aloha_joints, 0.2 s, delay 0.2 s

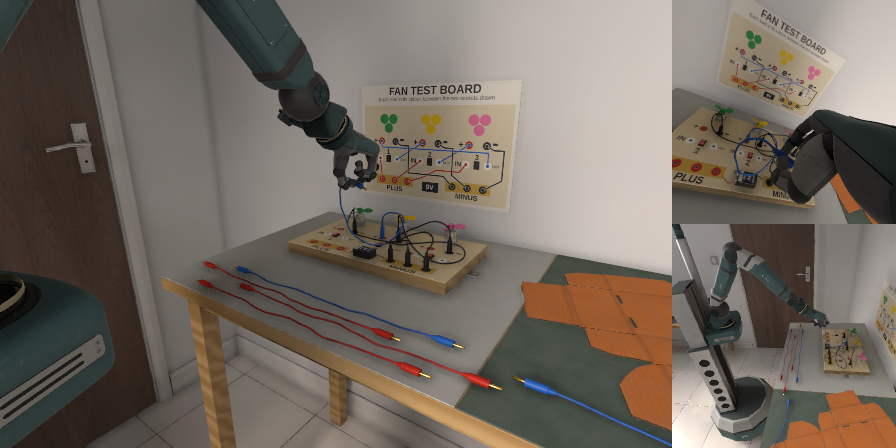R joints 23 24 113 -5 21, 622 -211 185, 28 11 -95, 76 -63 16, 0, tips 18 37 105, 19 56 107, 7 45 63. Torso joints 597. Base. Camera -124 -415 364, 90 30 -31, 31 -95 -3
[0.403, 0.421, 1.965, -0.085, 0.358, 0.00, 0.018, 0.037, 0.105, 0.019, 0.056, 0.107, 0.007, 0.045, 0.063, 0.597, 0.000, 0.000, 0.000]

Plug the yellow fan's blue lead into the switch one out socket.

[0.303, 0.443, 1.845, -0.089, 0.617, 0.00, 0.020, 0.048, 0.099, 0.022, 0.044, 0.100, 0.007, 0.045, 0.062, 0.596, 0.000, 0.000, 0.000]
